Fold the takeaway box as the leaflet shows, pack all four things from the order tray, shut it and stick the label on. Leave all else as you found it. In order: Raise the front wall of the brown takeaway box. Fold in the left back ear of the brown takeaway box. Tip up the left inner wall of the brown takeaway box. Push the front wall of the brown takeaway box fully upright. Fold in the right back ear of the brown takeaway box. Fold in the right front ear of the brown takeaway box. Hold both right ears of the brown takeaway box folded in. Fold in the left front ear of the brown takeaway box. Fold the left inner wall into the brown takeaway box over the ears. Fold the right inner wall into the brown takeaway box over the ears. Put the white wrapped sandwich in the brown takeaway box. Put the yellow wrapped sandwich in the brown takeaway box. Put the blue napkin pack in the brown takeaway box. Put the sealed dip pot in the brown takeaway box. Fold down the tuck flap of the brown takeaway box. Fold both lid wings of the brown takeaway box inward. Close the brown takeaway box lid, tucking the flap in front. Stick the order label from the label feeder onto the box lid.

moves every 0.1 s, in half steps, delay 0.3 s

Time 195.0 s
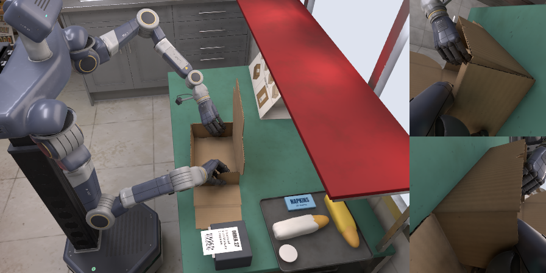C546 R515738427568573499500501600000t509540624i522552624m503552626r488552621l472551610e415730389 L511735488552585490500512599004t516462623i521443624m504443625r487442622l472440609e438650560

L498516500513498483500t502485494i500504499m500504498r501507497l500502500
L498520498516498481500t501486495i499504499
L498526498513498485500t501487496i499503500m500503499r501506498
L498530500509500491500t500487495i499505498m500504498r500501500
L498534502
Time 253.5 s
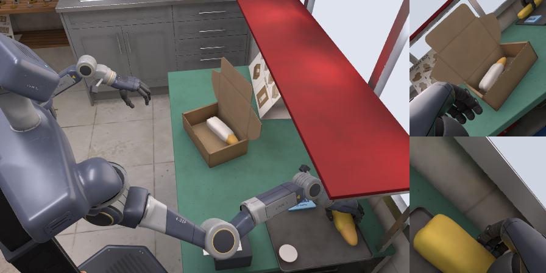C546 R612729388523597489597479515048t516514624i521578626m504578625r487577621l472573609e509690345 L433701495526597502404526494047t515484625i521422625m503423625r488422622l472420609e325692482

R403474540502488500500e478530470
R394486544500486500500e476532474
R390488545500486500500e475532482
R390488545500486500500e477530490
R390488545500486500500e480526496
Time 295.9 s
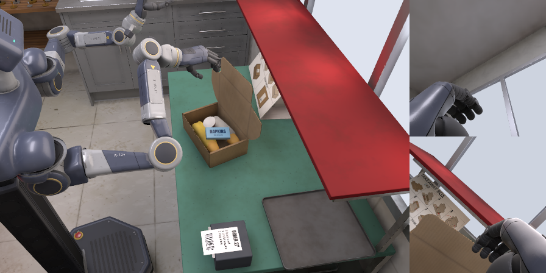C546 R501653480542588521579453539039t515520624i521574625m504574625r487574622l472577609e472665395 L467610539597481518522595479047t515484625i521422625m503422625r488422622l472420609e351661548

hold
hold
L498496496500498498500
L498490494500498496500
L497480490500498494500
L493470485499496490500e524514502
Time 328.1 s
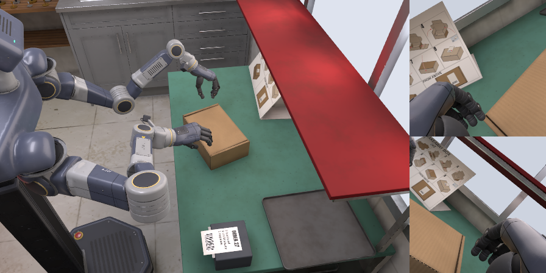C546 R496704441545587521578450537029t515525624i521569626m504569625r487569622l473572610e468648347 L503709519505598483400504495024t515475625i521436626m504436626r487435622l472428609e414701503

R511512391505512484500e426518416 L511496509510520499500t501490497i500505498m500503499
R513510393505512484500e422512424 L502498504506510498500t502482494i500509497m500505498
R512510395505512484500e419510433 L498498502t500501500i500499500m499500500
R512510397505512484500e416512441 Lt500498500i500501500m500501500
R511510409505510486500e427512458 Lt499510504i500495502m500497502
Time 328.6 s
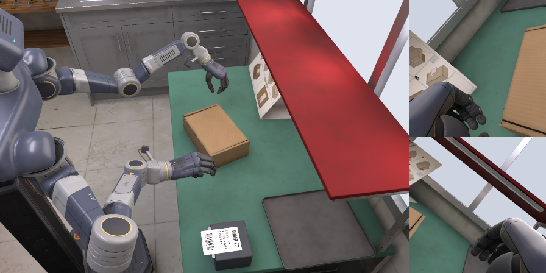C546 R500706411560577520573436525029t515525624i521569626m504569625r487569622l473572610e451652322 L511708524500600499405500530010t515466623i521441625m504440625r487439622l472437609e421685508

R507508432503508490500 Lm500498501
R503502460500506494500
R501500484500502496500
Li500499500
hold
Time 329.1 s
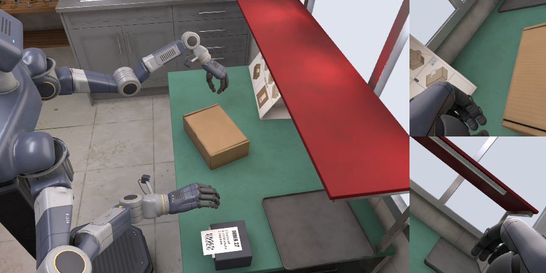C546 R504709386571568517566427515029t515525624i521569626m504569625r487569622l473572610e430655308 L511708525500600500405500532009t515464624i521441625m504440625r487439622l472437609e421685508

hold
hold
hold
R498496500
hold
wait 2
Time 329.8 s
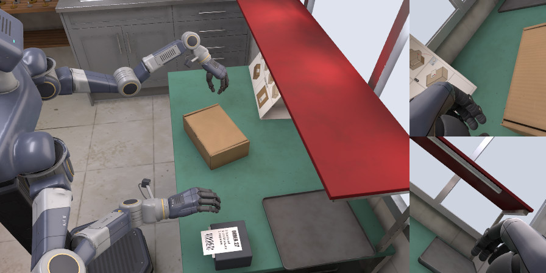C546 R504709383573567516565426515029t515525624i521569626m504569625r487569622l473572610e428655307 L511708525500600500405500531012t515467624i521439625m504440625r487439622l472437609e421685508

B497498497
B487493489
B474488479
B467485473
B470485475
R496498498 B482491485
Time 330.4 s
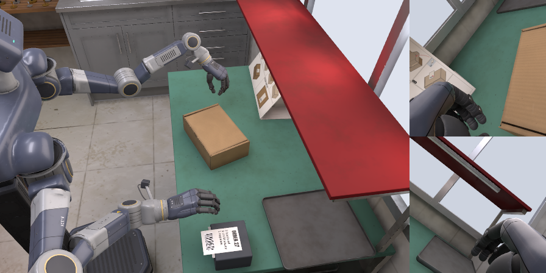C546 R503709381573567515566426514029t515525624i521569626m504569625r487569622l473572610e425655304 L511709522500600500406500533012t515467624i521439625m504440625r487439622l472437609e420685505

hold
hold
hold
hold
hold
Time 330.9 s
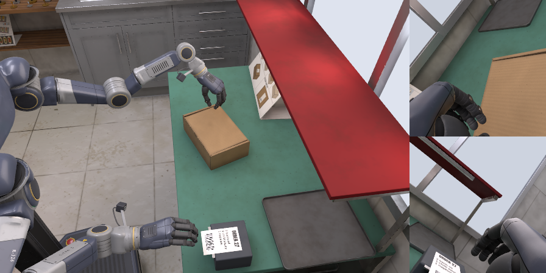C546 R490708360574567510566425509029t515525624i521569626m504569625r487569622l473572610e409655291 L508707500501600501408500539012t515467624i521439625m504440625r487439622l472437609e417684492

hold
hold
hold
hold
R498500502
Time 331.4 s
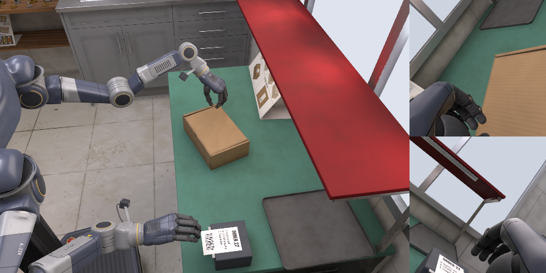C546 R490708361574567510566425509029t515525624i521569626m504569625r487569622l473572610e408655291 L508707501501600501408500539012t515467624i521439625m504440625r487439622l472437609e417685492

R500510498
R506524498
R516542499500502500500
R522554502t500503500i500495500m500496500r500496500l500496500e525544508
R520552502t500504500i500494500m500495500r500495500l500495500e525540512
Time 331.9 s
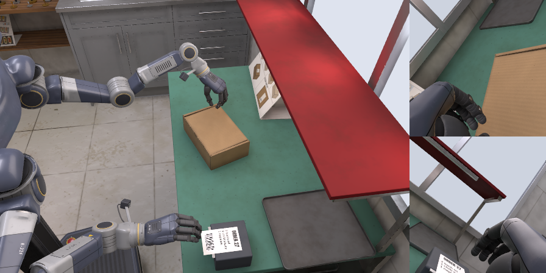C546 R491709361574567510566426510029t515525624i521569626m504569625r487569622l473572610e409656291 L508708501500600500408500539012t515467624i521439625m504440625r487439622l472437609e417685492

R516540501i500494500m500495500r500495500
R516524501t500503501i500494500m500495500r500495500l500495500
R518510503t500503500i500494500m500495500r500495500l500494500e506522504
R516502503t500504500i500494500m500495500r500495500l500494500e498526504
R508500503t500505500i500493500m500495500r500495500l500494500e494518500
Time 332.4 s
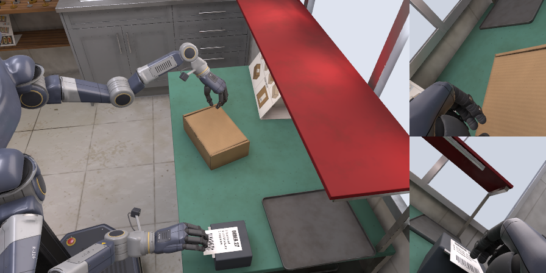C546 R496722361574567510566426509021t515528624i521563626m504565625r487565622l473567610e414666293 L509708501500600500408500539012t515467624i521439625m504440625r487439622l472437609e417685492

R502498500t500505500i500493500m500495500r500495500l500494500e496510500
Rt500505500m500495500r500495500l500494500
Rt500506500i500498499m500494500r500494500l500495499
Rt500503499i500495498m500499499r500493500l500494499
Rt501509497i500493498m500499499r500493500l500494500
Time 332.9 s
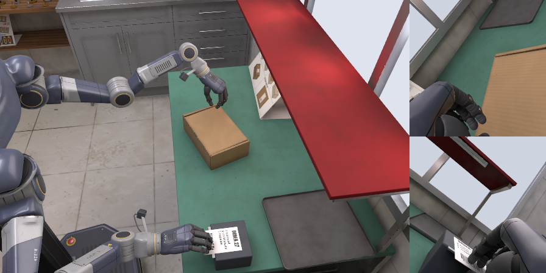C546 R500724361574567510566426509008t515533625i521555627m504557626r487557622l473558610e413671293 L508708501500600500408500539012t515467624i521439625m504440625r487439622l472437609e417685492

Rt501511496m500499498
Rr501498499
Rr501497499
hold
Rt500510497i499493498
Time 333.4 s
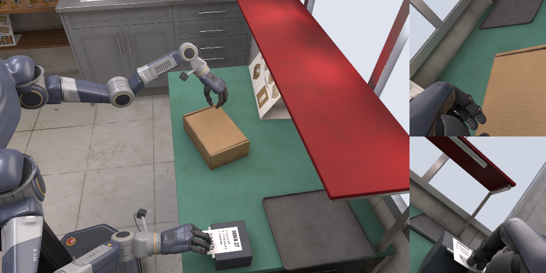C546 R500723361574567509566425509005t515533625i521551626m504554625r487549622l472550610e413671293 L508708501500600500408500539012t515467624i521439625m504440625r487439622l472437609e417685492

Rt501511497m500499500r501496498
Rt501512496i499492497
Rt501514496i499491497m500498500
R500498502
R500492502t501515495i499490496m500498499
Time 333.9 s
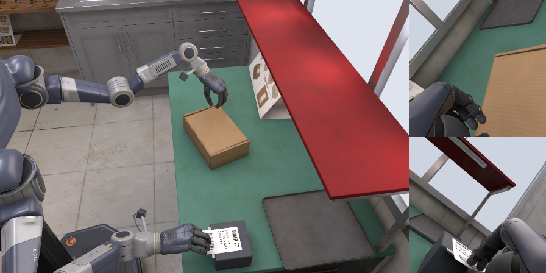C546 R500723361574566509566425509003t515535624i521552626m504553624r487550622l473549609e413671293 L508708501500600500408500539012t515467624i521439625m504440625r487439622l472437609e417685492

R502482502
R504470502
R504454502e502466496 L496498500
R502442502t501510497r501496498e504456498
R500432502i499490496m500498499r500499500e504444498
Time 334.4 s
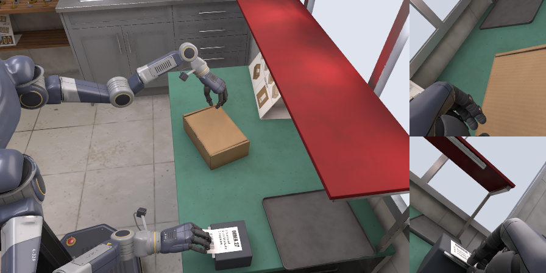C546 R500721361574567509566425509000t515538623i521551626m504552624r487549622l473549609e413669293 L508708501500600500408500539012t515467624i521439625m504440625r487439622l472437609e417685492

R500424502e500438500 Le502496502
R500420504e498432502
R499422512e502436506
R497438538500498498500e525456516 L496498500
R499462568500494498500e554484528
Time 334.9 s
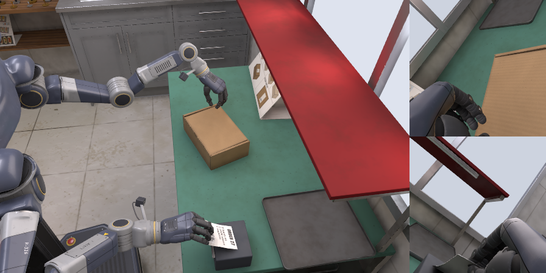C546 R502705362574567510566426509000t515540623i520550625m504552624r488546621l473549609e413656292 L508708501500600500408500539012t515467624i521439625m504440625r487439622l472437609e417685492

R501482592500492498500e577508538
R501494608502490496500e594524556
R501500614502490496500i500491497m501496498e597530566
R501502614500490496500e592530576
R501500614500490496500e584528581
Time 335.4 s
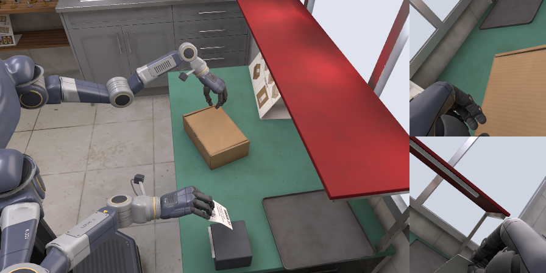C546 R502692378574566513565425512000t515540623i520550625m504552624r488546621l473549609e427649300 L508708501500600500408500539012t515467624i521439625m504440625r487439622l472437609e417685492

R499500614500490496500e575528588
R499500614500490496500e565530587
R501500614502490496500e557526593
R501500614502490496500e549520594
R499500614500490496500e539522593
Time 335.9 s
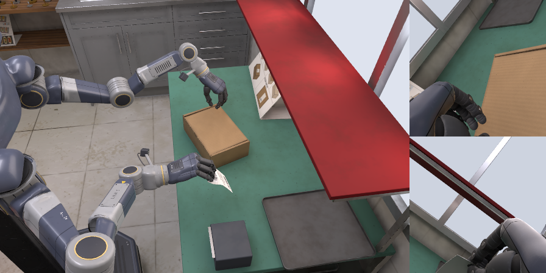C546 R504692410574564521561423517000t515539623i521549625m504552624r488546621l473549609e449656322 L508708501500600500408500539012t515467624i521439625m504440625r487439622l472437609e417685492

R499500612500490496500e531518595
R501500612502490498500e523516592
R501498614502488498500e515516593
R501500612500488496500e509514593
R499500608500490496500t501509497i499492497m500495497e503514593
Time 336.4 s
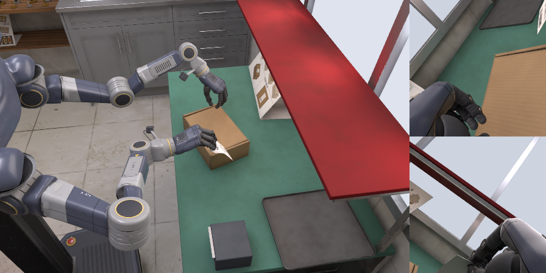C546 R505693438574561527558421521000t515539623i521549625m504552624r488546621l473549609e458661343 L508708501500600500408500539012t515467624i521439625m504440625r487439622l472437609e417685492

R500500602502490496500e497512588
R500498580502492498500e495506568
R500498552502494498500e494504546
R500496524e496504524
hold
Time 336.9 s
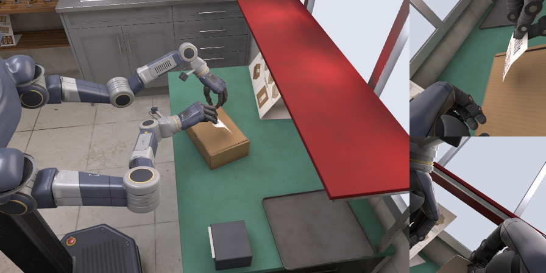C546 R506693469572559535554420526000t515539623i521549625m504552624r488546621l473549609e460664368 L508708501500600500408500539012t515467624i521439625m504440625r487439622l472437609e417685492

hold
hold
hold
hold
R498498496
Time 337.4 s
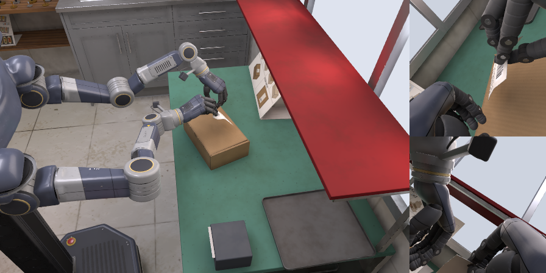C546 R506693477572559537552419527000t515539623i521549625m504551623r488546621l473549609e460665374 L508708501500600500408500539012t515467624i521439625m504440625r487439622l472437609e417685492

R498498494 L496498496
hold
hold
hold
R502508502500502500500
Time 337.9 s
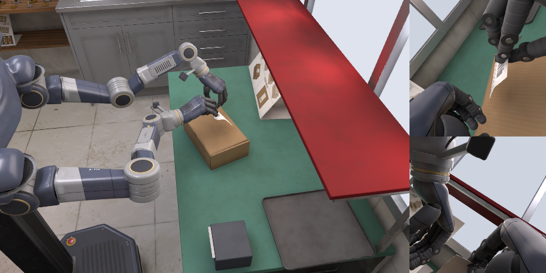C546 R506693476572559537552419527000t515539623i521549625m504551623r488546621l473549609e460665373 L508708501500600500408500539012t515467624i521439625m504440625r487439622l472437609e417686492

R506516504502504502500
R508526507504504502500
R509534507506504500500
R502536502
R494534496e496518506
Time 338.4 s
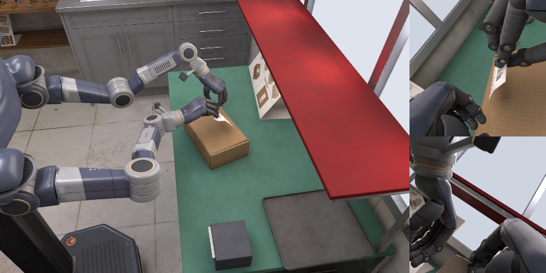C546 R507696477572559536554419525000t515539623i521549625m504551623r488546621l473549609e459666375 L508708501500600500408500539012t515467624i521439625m504440625r487439622l472437609e417686492

R487532491e496516502
R481532490e496518502 L498498496
R479534488e496520500 L499504484
R479532488t502509497i499493497m501494497e498516500 L503510468
R481532488 L509520441
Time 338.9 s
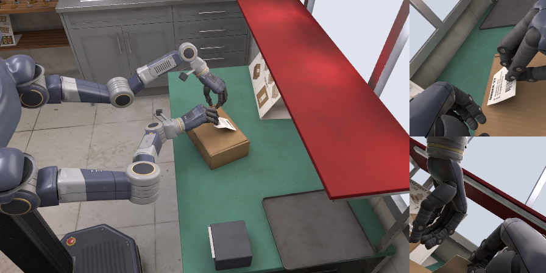C546 R507706477572558537554419523000t515539623i521549625m504551623r488546621l473549609e458672377 L508708501500600500408500539012t515467624i521439625m504440625r487439622l472437609e417685492

R485528491498500500500 L515530417500500502500
R489522491 L514532419
R491516493t502511497i499496499m499496498 L511532437
R494508498 L505528462
R496502500 L499524484
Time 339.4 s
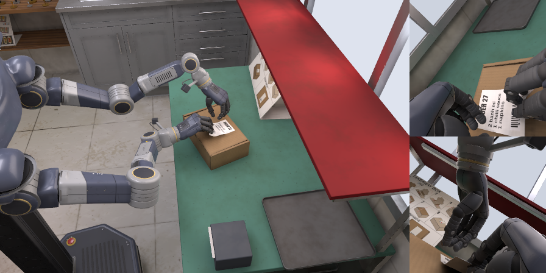C546 R502714474572559536554419523000t515538624i521548625m505550623r488546621l473549609e457677376 L511713487500600500408500539012t515467624i521439625m504440625r487439622l472437609e418690486

L496518498
Rm501498498r500498499 L498514500
hold
Rt501512496r501496498 Lt499500500
hold
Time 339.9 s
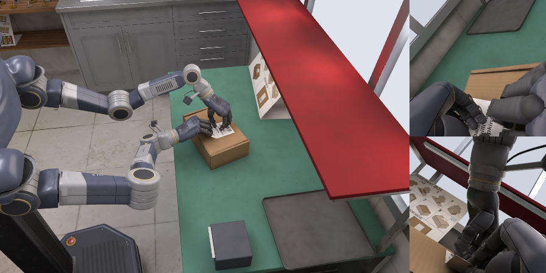C546 R501716474572559536554419524000t516537624i520548625m504549622r487548622l473549609e457678376 L512719480500600500408500539012t516467624i521440625m504440625r487439622l472437609e417693482

hold
Rt501506498i500498500m500499500r500498499 Lt498500500
R500494500t501500500i500501500m499500500r499500500
Rt500498500i500501500m500502500r500502500l500502500 Lt498499500
R500494500t500497500i500503501m500503500r500503500l500503500 Li500499501
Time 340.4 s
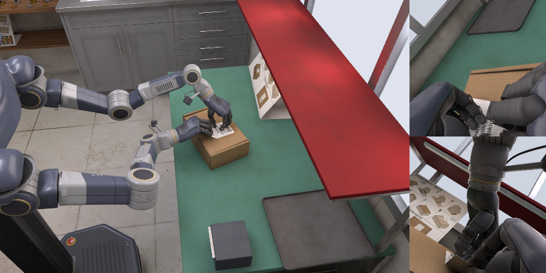C546 R501716474572559536554419524000t516537624i520548625m505549622r488548622l473549609e457678376 L512719480500600500408500539012t516467625i521440625m504440625r487439622l472437609e417693482

R502494500t500497500i500504501m501505501r500504500l500504500
R502492500t500494500i500515502m500509502r500513501l500512500
R502494500t500492499i500513500m500510502r500517501l499515500 Lt498499499
Rt500493499i500511500m499509502r501513500
R496498498i500504499r501505499l500507500 Li500498500
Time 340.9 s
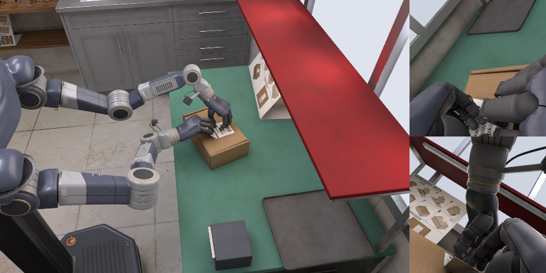C546 R502715474572559536554419523009t515531625i521554626m505555623r487554622l473554609e457678376 L512719480500600500408500539012t515467625i521441625m504440625r487439622l472437609e417693482

R492498495m500503501 Lt501500500i500497500
R487498491t499500499 Li500496501
R479498488t499502499 Lm500499501
R473498488 L494510500m500498501
R473496488t499504499e500498494 Lt500500501i500496501
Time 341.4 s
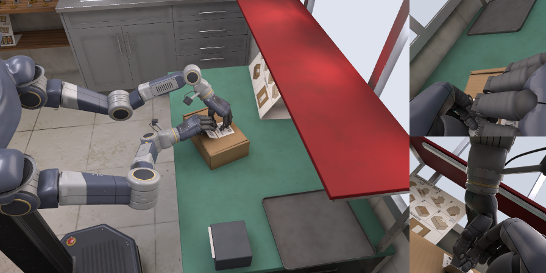C546 R502715474572559536554419523027t516523624i521564626m504564625r488565622l473567609e457678376 L513719480500600500408500539011t514467624i521441625m504440625r487439622l472437609e417693482

R475496488e502492494 Li500495501
R481496490t499504500 Lm500497501
R486496495t499505500 Lt497499500
hold
Rt499504499 Lt496500499i500498501
